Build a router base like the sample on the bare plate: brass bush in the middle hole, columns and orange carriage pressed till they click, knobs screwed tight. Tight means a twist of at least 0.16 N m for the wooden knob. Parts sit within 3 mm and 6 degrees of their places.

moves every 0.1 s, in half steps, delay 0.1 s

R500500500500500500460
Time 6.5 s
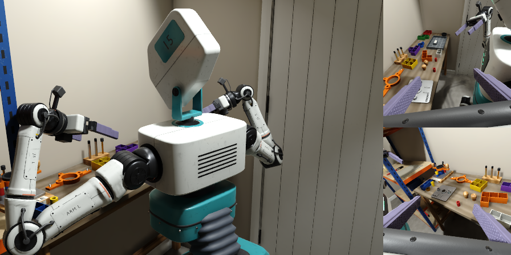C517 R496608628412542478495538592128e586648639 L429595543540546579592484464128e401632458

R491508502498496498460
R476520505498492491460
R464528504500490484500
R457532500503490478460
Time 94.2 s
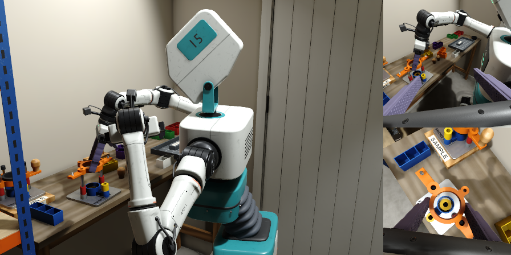C517 R407641594464593491473499596083e471589663 L461595535494546589597484516128e480632447

R500524500
R500538500
R500546500
R500542500
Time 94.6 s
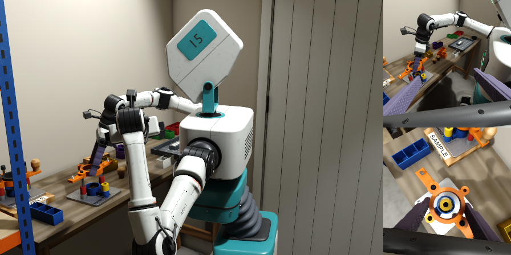C517 R407646594464593491473499596083e471591663 L461595535494546589597484516128e480632447

R500536500
R500528500
R502522500
R502528500
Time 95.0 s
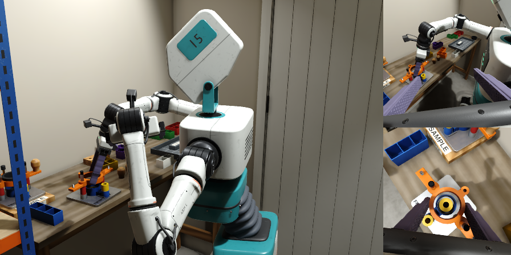C517 R407653594465593491473499596083e470595664 L461595535494546589597484516128e480632447

R500534500
R502534500
R502534500
R502528500
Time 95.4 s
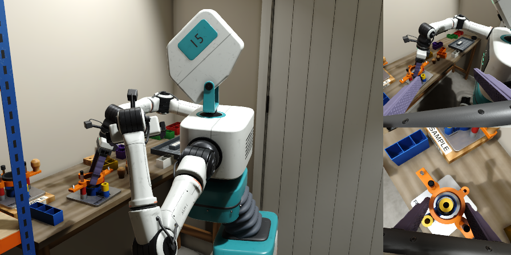C517 R407654594464593490472500596083e470596665 L462595535494546589597484515128e480632447

R502520500
R502510500
R502502500
R502498500
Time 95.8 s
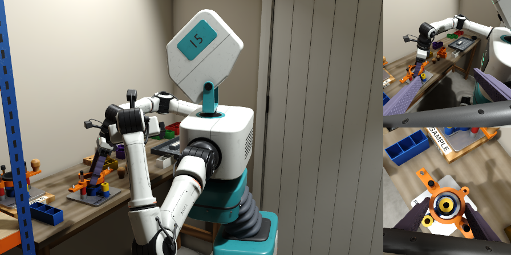C517 R407654594464593490472500596083e470596665 L461595535494546588597484516128e480632447

hold
hold
R502504500
R502508500500502500512
R502510500
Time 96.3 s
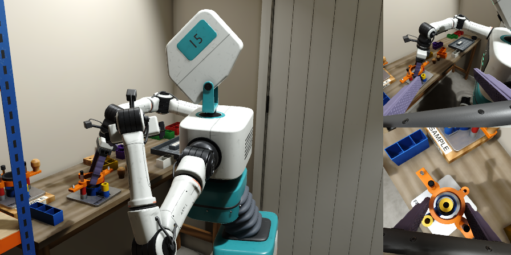C517 R407654594464593490473500596083e470595665 L461595535494546589597484516128e480632447

hold
hold
R498496500
R500478500
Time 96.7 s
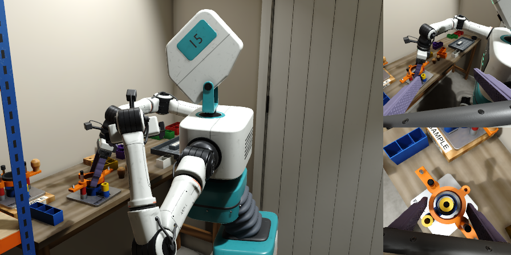C517 R407655594465593490473500596095e470596665 L461595535494546589597484516128e480632447

R498462500
R493466496
R487484495
R489494495
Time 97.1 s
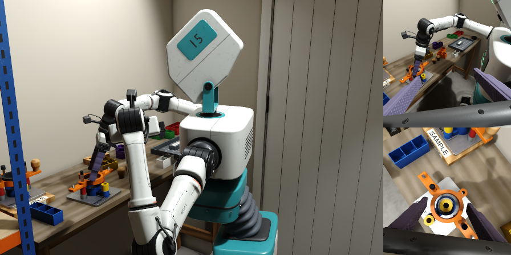C517 R406649593464593490474500596095e470593664 L461595535494546589597484516128e480632447

hold
hold
R500500500500500500470
hold
hold
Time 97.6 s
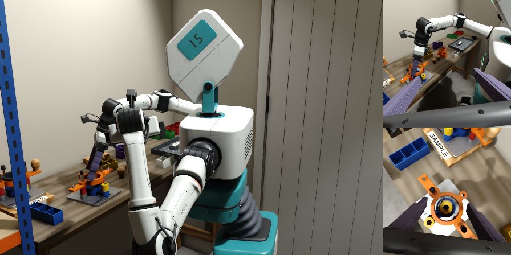C517 R405649593464593491473500596095e470593662 L461595535494546589597484516128e480632447

hold
hold
hold
R500502500
R500508500
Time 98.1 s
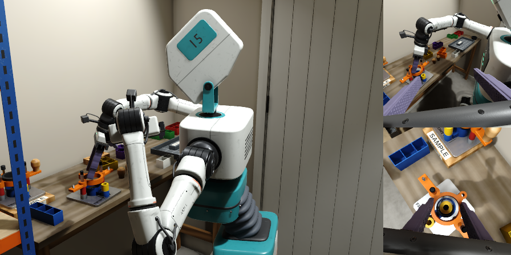C517 R405649593464593491473500596065e470593662 L461595535494546589597484516128e480632447

R500516500
R500520502
R500526502
R500534502
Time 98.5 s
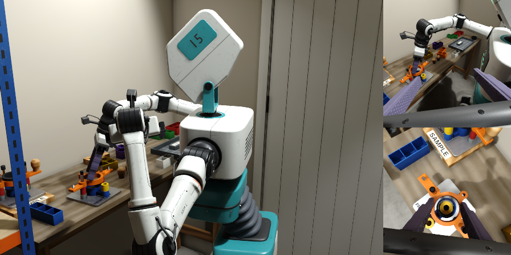C517 R405650593464593490473500596065e470594663 L461595535494546589597484515128e480632447

R500544502
R500550502
R500556502
R500558502503500495500
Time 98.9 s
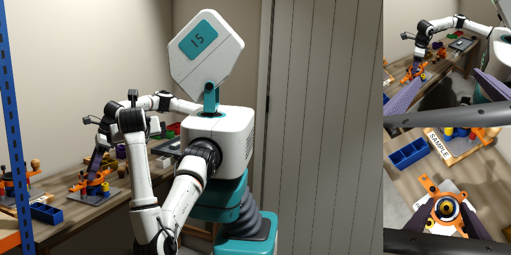C517 R405650593462592490473500596065e470594663 L462595535494546589597484515128e480632447

R500556502
R500546502
R500532502
R500518502
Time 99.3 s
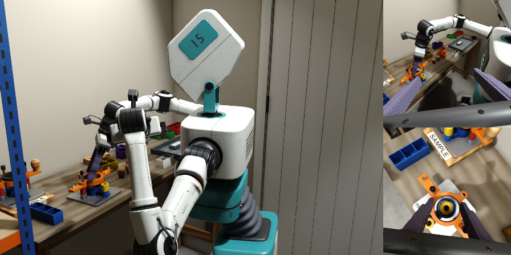C517 R405650593462592490473500596065e470594663 L462595535494546589597484516128e480632447

R500508502
R500504502
hold
hold
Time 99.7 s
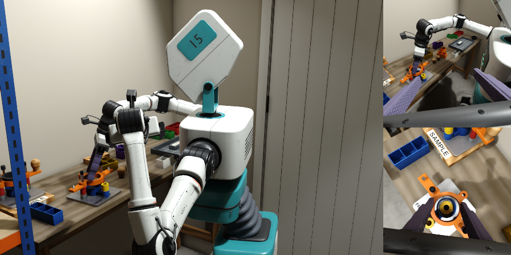C517 R405650593464593490473500596065e470594663 L461595535494546588597484516128e480632447

R501482504
R506458512502502500526
R516442528500510500500
R534444551500516500500e528462537
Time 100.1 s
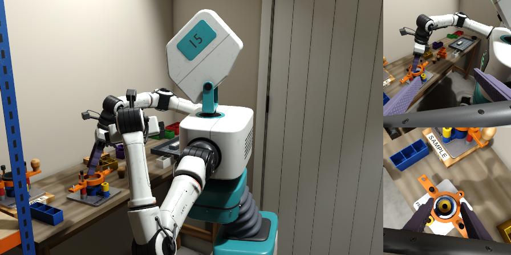C517 R406644595464593491475499597065e470591663 L461595535494546589597484516128e480632447

R550462577500524500500
R562486596500532500500
R568502606500534498500
R572506609500536498500
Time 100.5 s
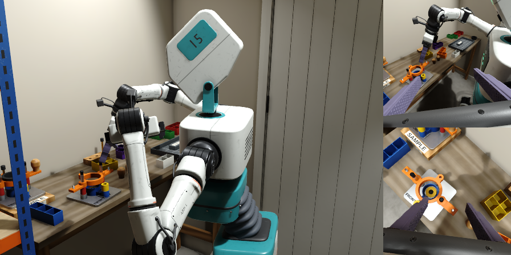C517 R418637612462593498495500600091e479586675 L461595535494546589597484515128e480632447

R572506609500536498500
R572506609500536498500
R572508609498536498500
R572508609498536498500e591512560
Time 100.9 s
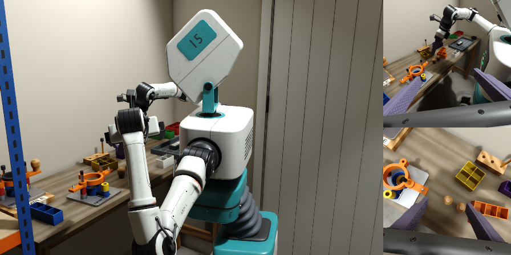C517 R433639636463593508521500598091e495587692 L461595535494546589597484515128e480632447

R573506611501536496500e595512552
R574506609501536496500e597518544
R574506609500536498500e600524537
R574506609500534498500e604530530
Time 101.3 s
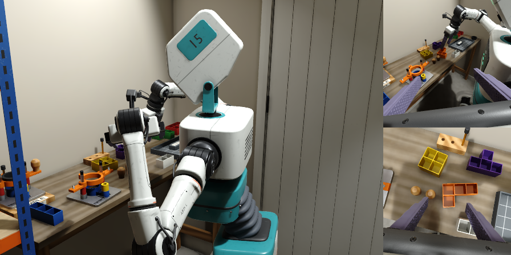C517 R449640660467593516547501588091e516591704 L461595535494546589597483515128e480632447

R572506609500534498500e602528519
R572506609502536498500
R574506607502536498500
R574506607500536498500
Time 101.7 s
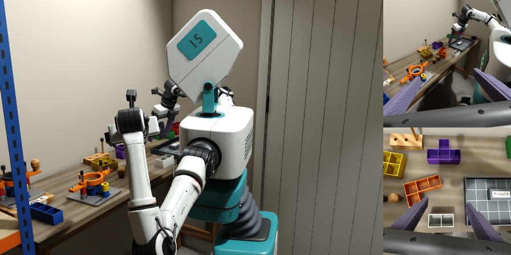C517 R465641683473593524568501573091e539598709 L461595535494546589597484515128e480632447

R574504607500536498500
R572504607500536498500
R572504607500536498500
R574506607502536498500
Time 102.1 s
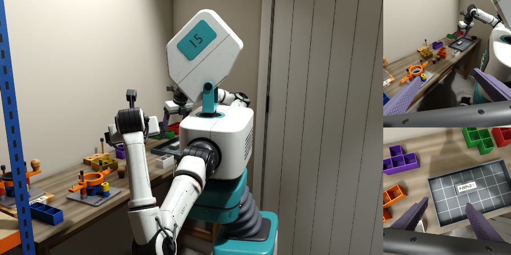C517 R481642707481594530585501552091e559606707 L461595535494546589597484515128e480632447

R574506607502534498500
R573504605502534498500e543520481
R573504605500536500500e532518485
R573504605500536500500e521514488
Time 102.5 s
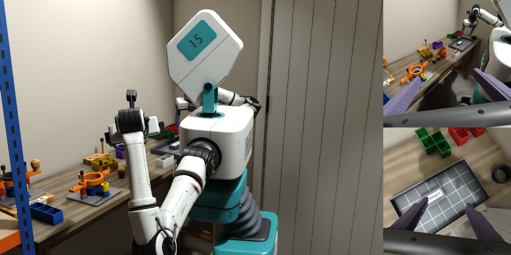C517 R497643730490594534596500528091e572610703 L461595535494546589597484515128e480632447

R573504605502536498500e516508491
R573504605502534498500e507504495
R573504605502534498500
R573506605502536500500
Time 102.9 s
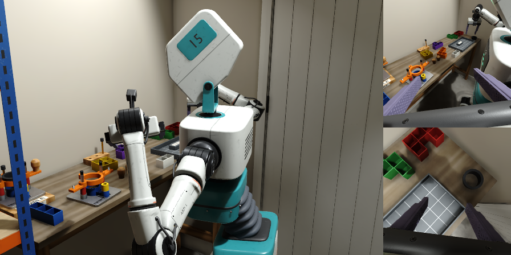C517 R514644753500594534600500502091e576613701 L461595535494546589597484516128e480632447

R569512602502534500500
R564520597502532498500
R549542575502524498500
R530562550502516498500
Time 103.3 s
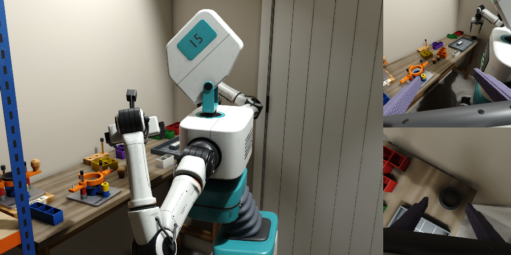C517 R529648774508594532597499477091e574611702 L461595535494546589597484516128e480632447

R514562528e505510495
R502548511504502501500
R498524502
R498508500
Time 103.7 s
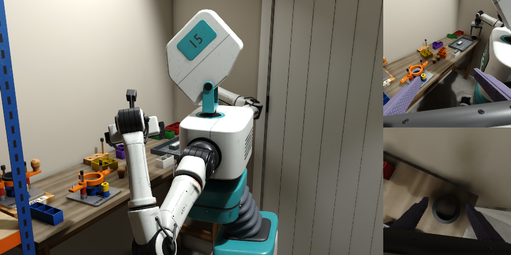C517 R532660779510594533596500471091e574612702 L461595535494546588597484516128e480632447

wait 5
R498500500
hold
hold
hold
R500506492
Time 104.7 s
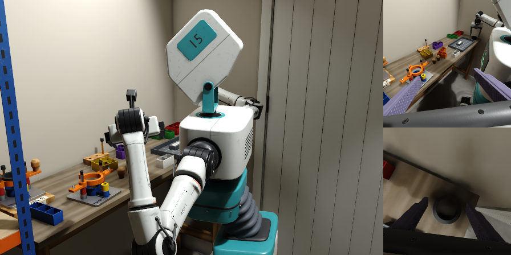C517 R532660779510594534596500472091e574612701 L461595535494546589597484516128e480632447

R499512485498502500500
R499518487
R499522496500500500500
R500516500
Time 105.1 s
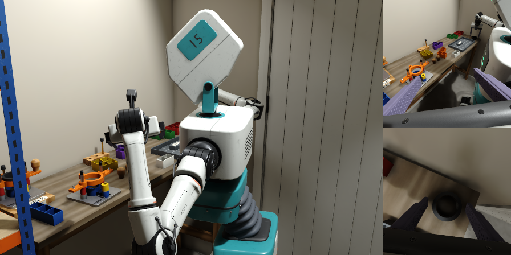C517 R531663777510594533596500471091e575612701 L461595535494546589597484516128e480632447

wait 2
R500498500500500500460
R500500500500500500460
R500500500500500500460
hold
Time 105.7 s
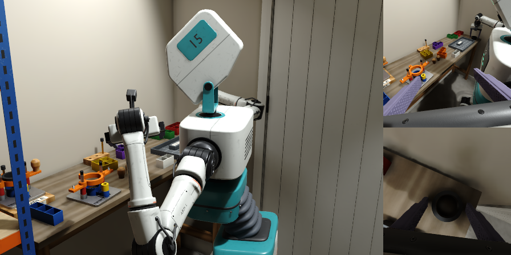C517 R531665777510594533596500471091e576612701 L461595535494546589597484516128e480632447

hold
R500500500500500500460
R500500500500500500490
R500500500500500500490
R500500500500500500490
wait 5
R500476500
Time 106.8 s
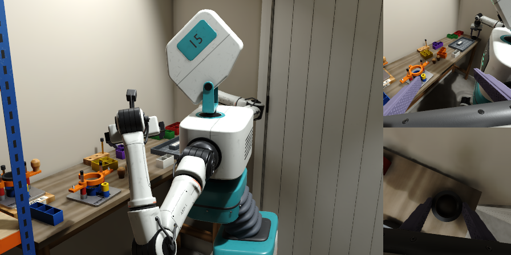C517 R531665777510594533596500471072e576612701 L461595535494546589597484516128e480632447

R500450500
R497420495500498500500
R489404485500494500500
R472414461500488500500
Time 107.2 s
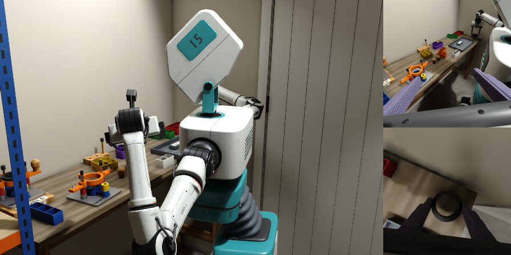C517 R531655776510594533596500472072e575611701 L461595535494546588597484516128e480632447

R455436438500480498500e496502501
R439462416502470500500e505510497
R428482400500466502500e507510495
R424492392500464502500e505506497
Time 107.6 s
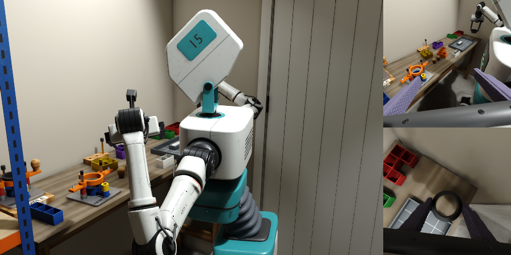C517 R522640764504593536599500487072e574611702 L461595535494546588597484516128e480632447

R422494392500462502500e500502500
R422496390498462502500e488498506
R422494390498462502500
R422494390500462502500
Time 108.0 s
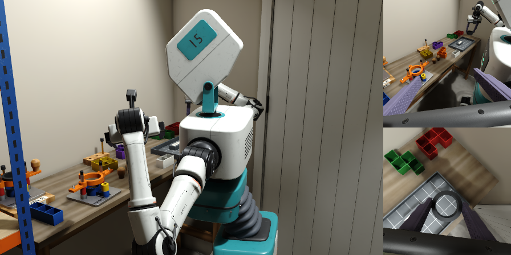C517 R506638741494593537599501514072e574612702 L461595535494546588597484516128e480632447

R420494390500462502500
R420494390498464502500
R422494390498464500500
R423494388500462500500
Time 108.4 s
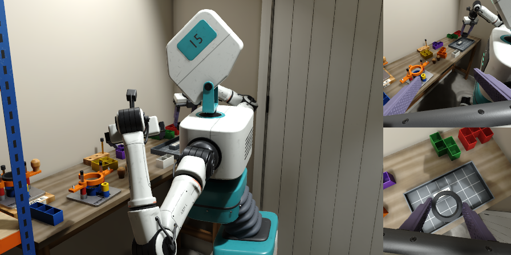C517 R489636717483592534591502540072e566608705 L461595535494546588597484516128e480632447

R421494388500462502500
R423494388498462502500
R423494388498462502500e414460507
R423492388500462502500e410454500
